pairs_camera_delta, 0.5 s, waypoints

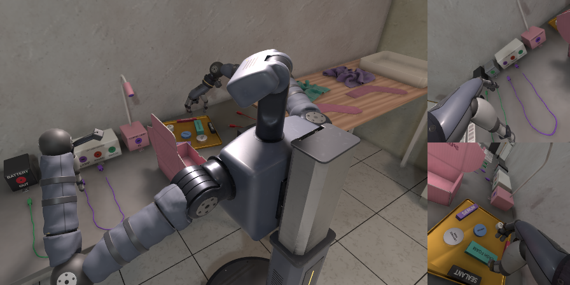R -79 -156 1379, 2 81 59, -98 13 -15, 50, tips 15 14 124, 24 80 125, 7 79 125, -10 40 66, -22 39 60. L -427 107 869, 2 81 58, 59 46 -66, 96, tips 15 12 123, 23 -106 124, 6 -106 125, -10 -40 66, -21 -39 60. Base. Camera 1588, -2 -81 -58

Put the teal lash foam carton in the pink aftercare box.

R: position x=+1 y=+71 z=+50 rotation rx=-0.5 ry=+0.1 rz=-0.2 thumb thumb_x=+0 thumb_y=+1 thumb_z=+0 middle middle_x=+1 middle_y=+0 middle_z=+0 ring ring_x=+0 ring_y=+0 ring_z=-1 little little_x=+0 little_y=+0 little_z=+0 | L: position x=-1 y=+0 z=+1 thumb thumb_x=+0 thumb_y=+0 thumb_z=+0 index index_x=+0 index_y=+0 index_z=+0 middle middle_x=+0 middle_y=+0 middle_z=+0 ring ring_x=+0 ring_y=+0 ring_z=+0 little little_x=-1 little_y=+0 little_z=+0 | base forward=+0 left=+0 turn_left=+0.0
